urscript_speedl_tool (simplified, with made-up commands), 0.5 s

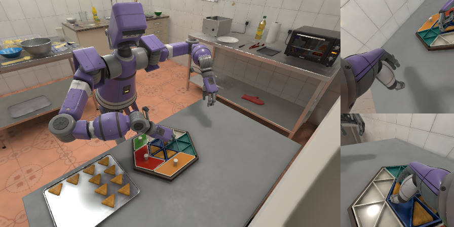R -4 682 662, 13 89 44, 96 0 -29, 27, tips 15 16 124, 15 74 125, 6 44 66, -10 42 58. L 226 594 877, 0 100 0, -35 0 93, 50, tips 15 -15 125, 24 -79 126, 7 -79 125, -10 -40 66. Base. Camera 1602, 1 62 79, 100 -2 0

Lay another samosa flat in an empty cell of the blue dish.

right: speedl(in_tool([0.000, 0.000, 0.000, 0.00, 0.00, 0.00]), a=5)
right: rq_move(154)
right: set_thumb([0.000, -0.021, 0.000])
right: set_index([0.000, 0.027, 0.000])
right: set_middle([0.000, 0.000, 0.005])
right: set_ring([0.000, -0.001, 0.005])
left: speedl(in_tool([0.000, 0.000, 0.000, 0.00, 0.00, 0.00]), a=5)
left: rq_move(124)
left: set_thumb([0.000, 0.000, 0.000])
left: set_index([0.000, 0.000, 0.000])
left: set_middle([0.000, 0.000, 0.000])
left: set_ring([0.000, 0.000, 0.000])
set_base([0.000, 0.000, 0.000])
